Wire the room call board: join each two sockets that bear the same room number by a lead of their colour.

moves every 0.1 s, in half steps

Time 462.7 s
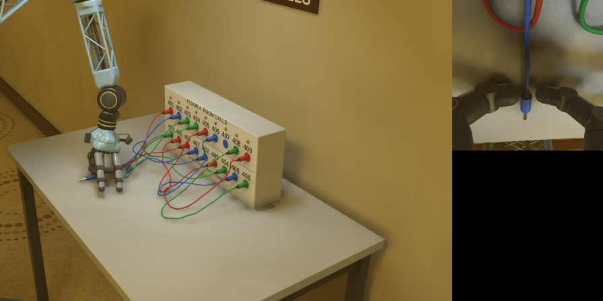C526 R388721649479596481553495415017t500479656i530624657m500520660r470625657e368546680

Rm500495500
Rt500502501m500495500
Rm500495500
Rt500502501m500495500
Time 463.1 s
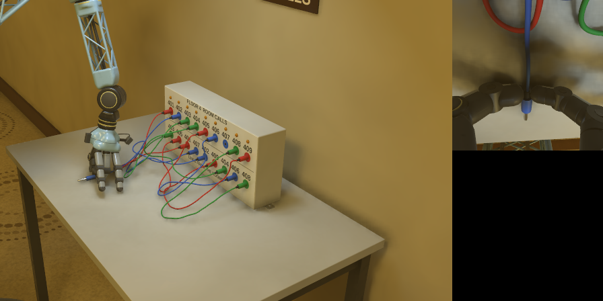C526 R389721649480596481553494415007t500483656i530624657m500514660r470625657e367546681

R500506498t500502502m500495501
Rt500497502m500496501
Rt500499501m500499499
Rt500503499i500498502m500493496r500497503
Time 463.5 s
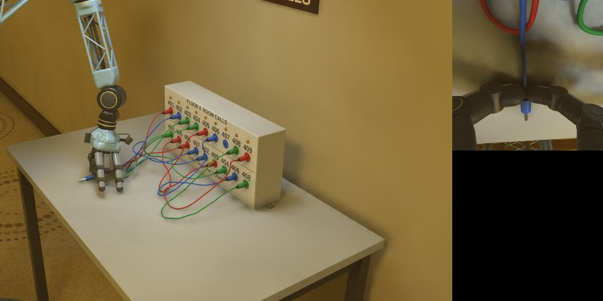C526 R389721649480596481553494415001t500484656i530624657m500509660r470625657e367546681

Rt500507497i500495505m500489493r500493506
R500502498t500508498i500492506m500487493r500491508
R500494498t500507498i500492506r500492507
R500484498i500492506r500492506
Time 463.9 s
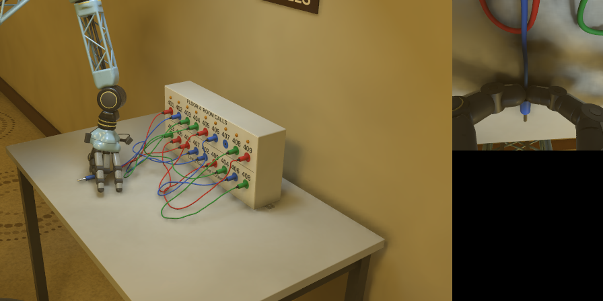C526 R389721649480596480553494415000t500485656i530619661m500507659r470617664e367546681

R500472500t500508497i500492506m500487493r500492506
R500460500t500505498i500492505m500491495r500494504
R500452500t500503499i500492505m500494497
R500454500t500503499i500492505m500495497
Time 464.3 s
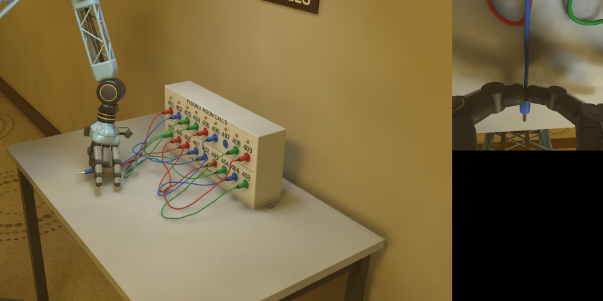C526 R388714649480596481553494415000t500485657i530609668m500508660r470608670e362540680

R500464500m500495498
R500480500i500495503
R500492500
Ri500500501
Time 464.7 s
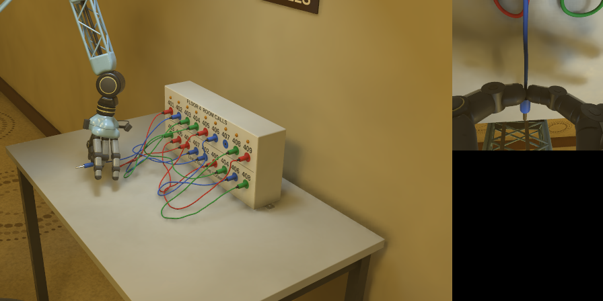C526 R388709649480596480553494415000t500485658i530603672m500508660r470608670e359536679

hold
Ri500502499r500501499
Ri500506496r500504497
Ri500509494r500508494
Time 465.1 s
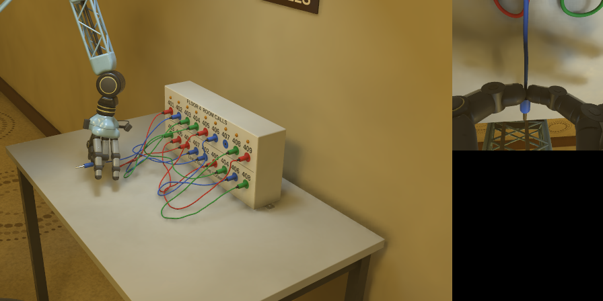C526 R388709649480596480553494415000t500485658i530607670m500508660r470610668e359537679

Ri500509494r500508494
Ri500508494r500508494
Ri500508494r500508494
Ri500508494r500508493
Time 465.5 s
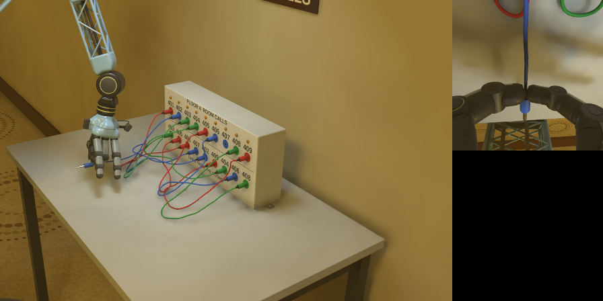C526 R388709649480596480553494415000t500485658i530617663m500508660r470621660e359537679

Ri500508494r500506495
Ri500507494
hold
hold
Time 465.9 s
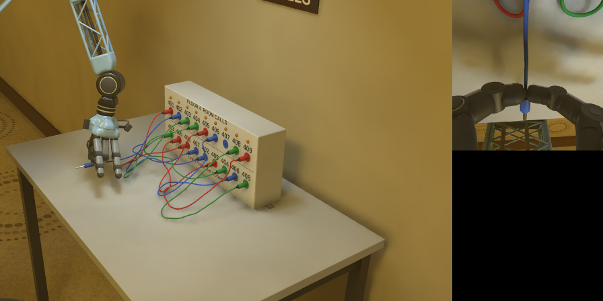C526 R388709649480596480553494415000t500485658i530623658m500508660r470625657e359537679

R503496497500504500500
R507492496500510500500
R515486493500518500500
R518480490500526500500
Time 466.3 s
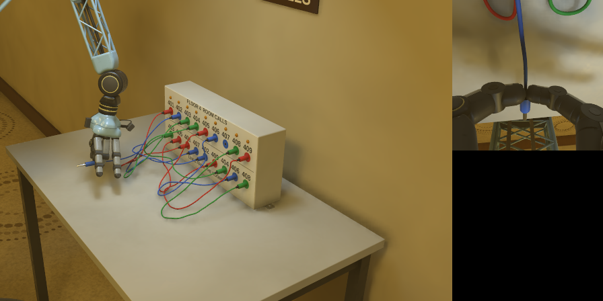C526 R390707649479596482547494412000t500485658i530623659m500508660r470625657e360536678

R527472485500538500500
R533466482500546500500
R539460481500554500500
R539458481500556500500
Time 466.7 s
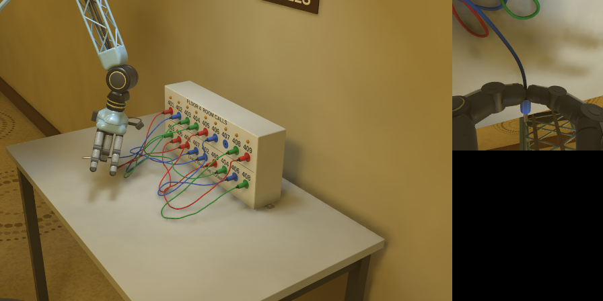C526 R397700645474596490514494401000t500485658i530623659m500508660r470625657e362533674

R540456478500558500500
R542458478500558500500
R544460478500558500500
R544464478500558500500
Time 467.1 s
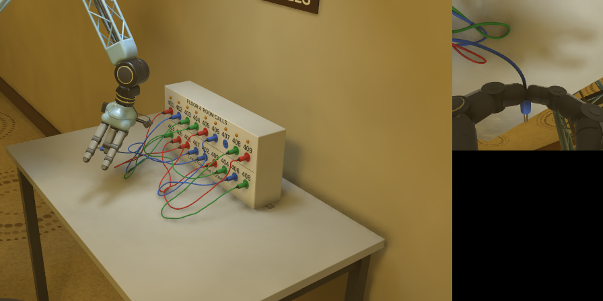C526 R404692642472596500479494403000t500485657i530623659m500508660r470625657e365530668

R544466476500558500500
R546470475500558500500
R547474473500558500500e519500483
R547478473500558500500
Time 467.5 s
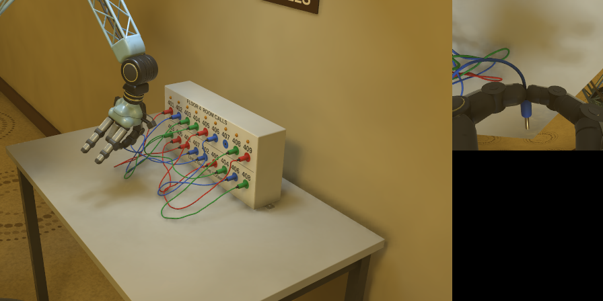C526 R414685636475596512438493422000t500486657i530623659m500507660r470625657e368529663

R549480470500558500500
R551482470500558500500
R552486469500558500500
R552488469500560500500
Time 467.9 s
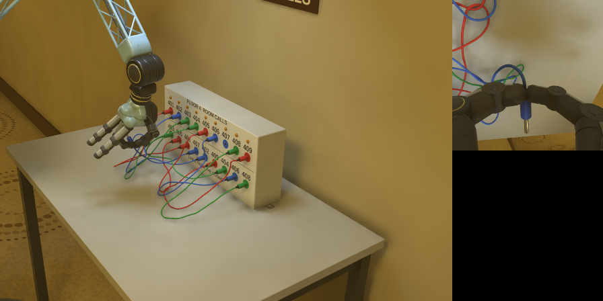C526 R423682631480596520414493449000t500486657i530623659m500507660r470625657e373530660

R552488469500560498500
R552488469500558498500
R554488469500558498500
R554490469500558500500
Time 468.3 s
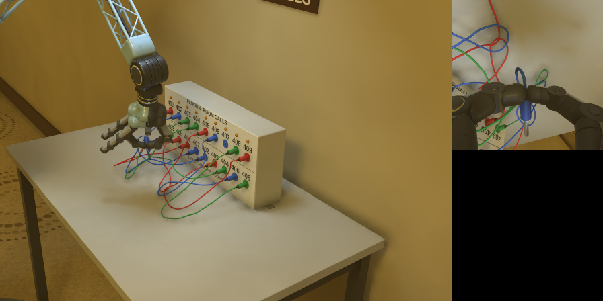C526 R436680625492596526400493493000t500486657i530623659m500507660r470625657e377531656

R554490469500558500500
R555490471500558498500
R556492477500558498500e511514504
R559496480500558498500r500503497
